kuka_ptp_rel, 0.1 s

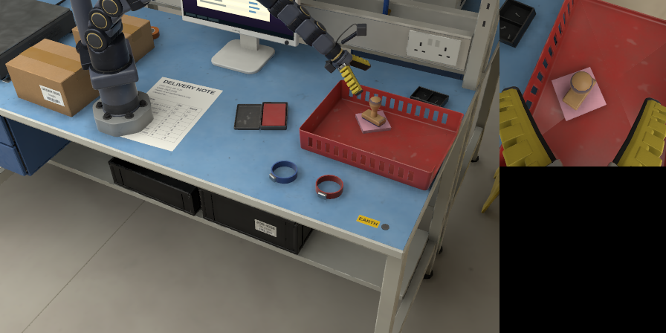R joints 35 22 -15 17 -76 4 -76, 609 -240 141, 63 -42 -66, -56 -83 -1, 80. Camera 20 -1390 998, 17 72 -67, 96 -28 -5

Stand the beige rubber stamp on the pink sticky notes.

PTP_REL {A1 -0.17, A2 -0.67, A3 -0.29, A4 0.52, A5 0.43, A6 -0.24, A7 0.55}
GRIP(79.8)
